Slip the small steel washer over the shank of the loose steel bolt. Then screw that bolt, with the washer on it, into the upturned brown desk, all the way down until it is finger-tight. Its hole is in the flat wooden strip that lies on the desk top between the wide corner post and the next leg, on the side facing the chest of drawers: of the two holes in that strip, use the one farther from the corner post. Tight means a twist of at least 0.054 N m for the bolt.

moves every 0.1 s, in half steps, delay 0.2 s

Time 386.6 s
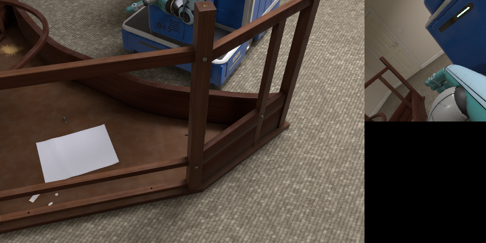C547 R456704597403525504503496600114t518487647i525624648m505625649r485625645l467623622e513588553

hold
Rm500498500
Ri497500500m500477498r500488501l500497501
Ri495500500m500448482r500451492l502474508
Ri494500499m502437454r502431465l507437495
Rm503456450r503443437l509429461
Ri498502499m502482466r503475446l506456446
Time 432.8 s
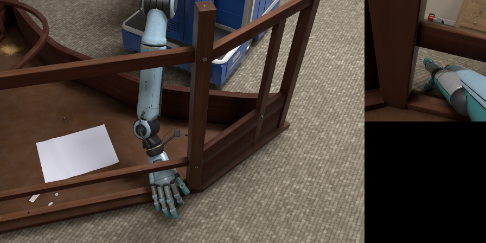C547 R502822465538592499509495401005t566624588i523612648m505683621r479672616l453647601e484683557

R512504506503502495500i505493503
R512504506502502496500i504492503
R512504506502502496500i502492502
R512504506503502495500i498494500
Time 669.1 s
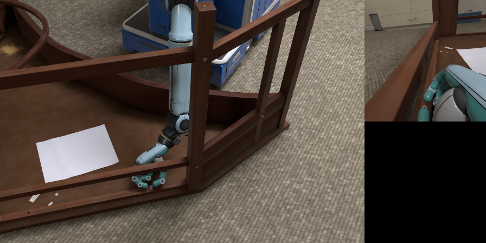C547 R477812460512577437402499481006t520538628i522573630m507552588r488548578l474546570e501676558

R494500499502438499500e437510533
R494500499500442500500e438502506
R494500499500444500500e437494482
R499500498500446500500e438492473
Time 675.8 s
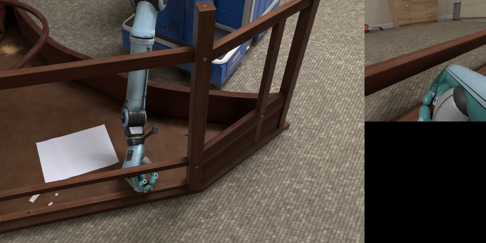C547 R478813460552578466445500416000t521543628i522565630m508552588r488548578l475547570e477678562

R504500502500554500500m500500496r500500497l501501497e560492501
R504500502501556502500m500500496r500500497
R506500501501558502500m500500496r500501497l500500497
R506500501501562502500
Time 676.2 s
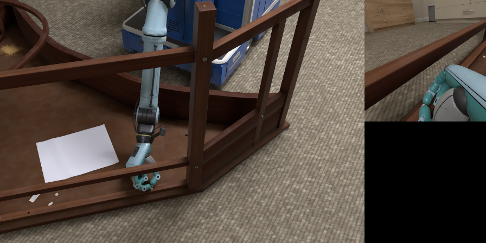C547 R478813460541578452424500435000t520544628i522566630m508552582r488548573l475548566e486678565

R506500501501566502500m500500497r500501497l500500497
R506500501501570502500m500501497r500501497l500501498
R506500501501572502500
R506500501501570502500
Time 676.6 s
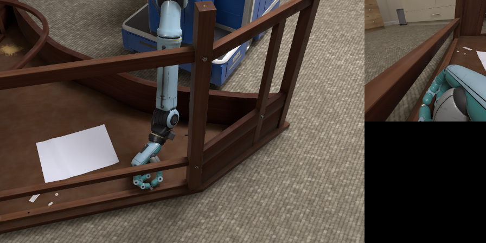C547 R478813460522578441406501465000t520543628i522565630m508552578r488549570l475548563e496675560

R506500501501562502500m500501499r499502499l500501499
R504500499501542502500
hold
hold
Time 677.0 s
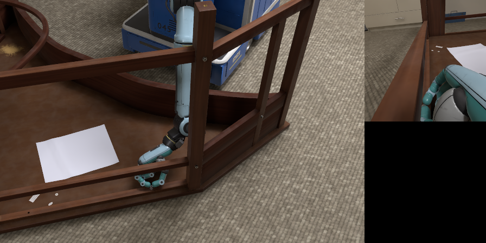C547 R478813460498578437400500504000t520543628i522565630m508553575r488550567l474549561e507678555

hold
R497500500
Rt502511494i502491495
Rt501505498i501496498
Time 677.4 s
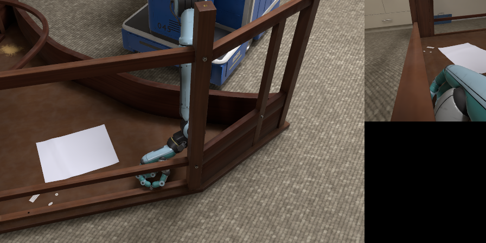C547 R478813460492578438401500513000t520543628i522565630m508554575r488551567l474550560e509680555

R499500498500498500500t500499500i500501500
R496500498500482500500
R495500497500456500500t500499500
R493500498500436500500t500498500i500502500e442472521
R494500499500430497500t500498500i499503500e433482535
R496500501500434497500t500497500i499503500e434494542
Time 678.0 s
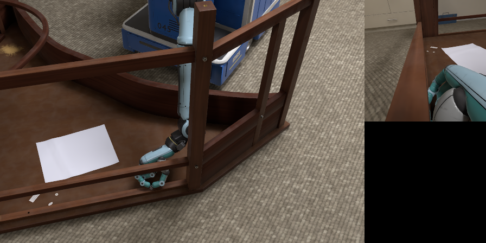C547 R477813460497578438400499504001t520542629i522566630m508554575r488551567l474550560e507678555

R496500501499440498500
R496500501500444500500t501500500i500502500m500499504r500498503l500499502
R494500499500444500500t501502500i500502500m500499507r500499505l501498506
R496498498499444498500m500500507r501496505l500498504e444512529
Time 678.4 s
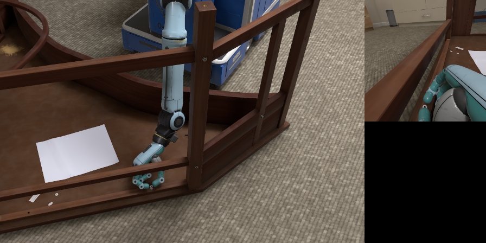C547 R478813460521578442406500466005t520539628i522569630m508554575r488551567l474550560e497676561

R496500498499446498500m499500507r500499507l501497504e441506509
R496500498499446498500m499500503l501498504e439496485
R496500498499446498500m500500503r500501504e437496476
R496500498502446499500m500500502r500500503e437500476
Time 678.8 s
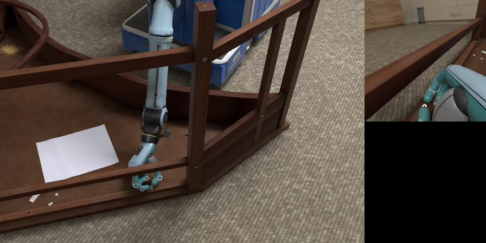C547 R478813460538579451421499439004t521541628i522571630m508553583r488547573l474547566e488678566

R497498500502454499500m500500502l500500502
Rm500500502
Rm500499502l500501501
R500500500499496498500
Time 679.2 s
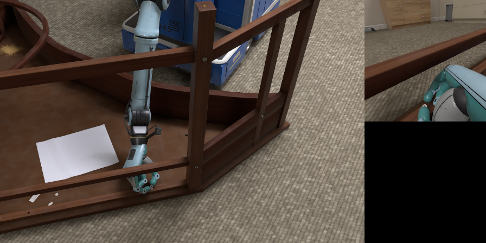C547 R478813460550579464443500418003t521541628i522571630m507553586r488548578l475546569e478678562

hold
hold
Rt500502500i500498500
R500498500t500505500i500495500
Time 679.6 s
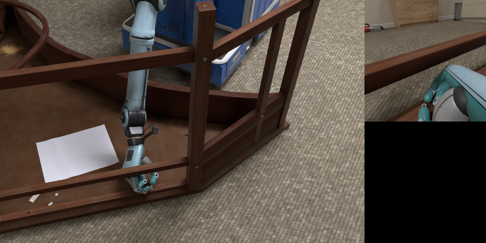C547 R478813460553578467448500415003t521541628i522571630m507552588r488548579l474546570e476678562

R500498500500502500500i500495500
Rt500504500i501495500
Rt500499499i501494499
R500500497500504500500t500500499i500499499
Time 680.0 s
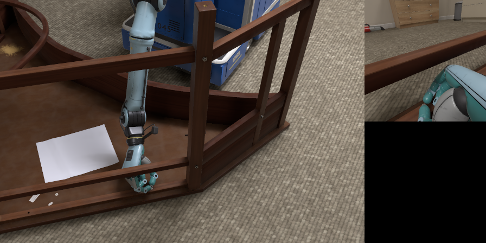C547 R478813460553578467447500415000t521544629i522568630m507552588r488548579l474546570e476678562

R502500499500520500500t501505497i501496497m500500499r500500499
R502500503500538500500t501510495i501494496m500500496r500500496l501501497
R504498505500552500500t502513494i502491495
R505500503500556500500m500500496r500500496l501501497
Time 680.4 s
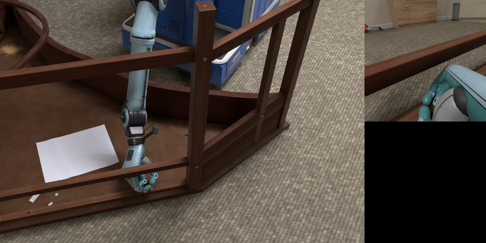C547 R478813460552578465444500417000t520543628i522565630m507552588r488548579l474547570e477678562

R505500503500556500500i502490494m500500496r500500497l501501497e561490493
R506500501500558500500m500500496r500500497
R506500501501560502500m500500496r500501497l500500497
R506500501501564502500m500500496r500501497l500500497
